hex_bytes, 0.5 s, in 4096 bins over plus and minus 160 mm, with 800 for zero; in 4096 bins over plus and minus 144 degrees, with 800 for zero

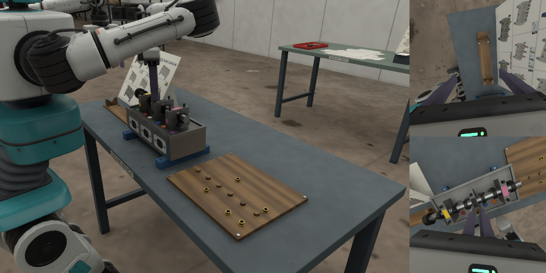R -165 322 986, 0 100 0, 12 0 -99, 12. L -410 289 1278, 0 100 0, 80 0 59, 128. Base. Camera 504, 0 43 90, 100 -1 0

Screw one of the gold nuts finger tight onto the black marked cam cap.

8028008047FC7FCB8BFF8800800800800800800004800800800
